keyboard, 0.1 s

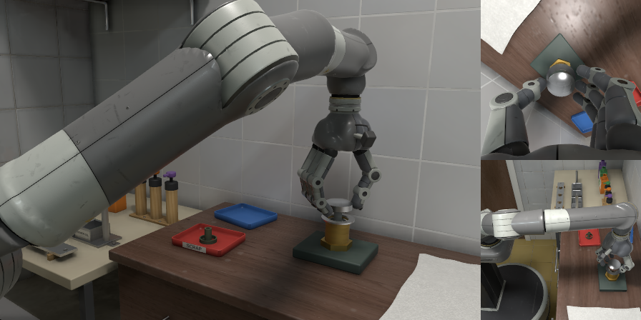R 200 247 805, 0 100 0, -98 0 -20, 53, tips 0 -40 176, 30 37 178, 0 37 178, -30 37 178. Base. Camera 369, 0 20 98, 100 -1 0

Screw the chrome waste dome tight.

> x8 thumb 0 -1 0 middle 0 1 0
